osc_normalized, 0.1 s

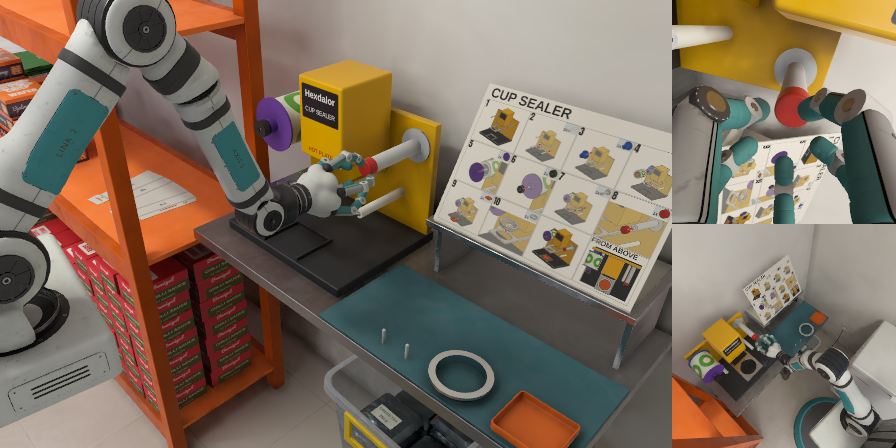R 729 84 1046, 99 14 -8, 15 -64 75, 48, tips 0 -32 146, 30 -10 146, 19 26 147, -19 26 147, -30 -10 146. Base. Camera 56 -771 1619, 50 68 -53, 81 -59 0

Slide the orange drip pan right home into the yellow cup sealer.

[-0.034, -0.120, -0.038, -0.100, 0.102, -0.028, 0.46, 0.000, -0.007, 0.000, -0.006, 0.004, -0.006, -0.002, -0.003, -0.006, 0.002, -0.006, -0.006, 0.006, -0.002, -0.006, 0.000, 0.000, 0.000]
